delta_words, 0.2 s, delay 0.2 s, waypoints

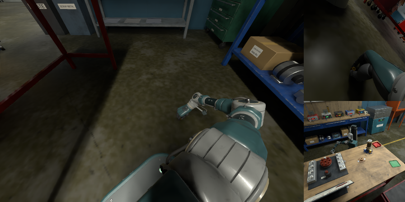R 236 735 420, 0 100 0, -94 0 -34, 0, tips 15 37 124, 15 60 126, 6 44 73, -10 40 65, -21 39 59. Base. Head -38 50. Camera 750, 0 77 64, 100 0 0

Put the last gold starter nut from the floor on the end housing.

R right 1 up 15 away 1 tipaway 0 close 1t501511496i502487496m500500493r500500493l501500494 B500501500 E501500
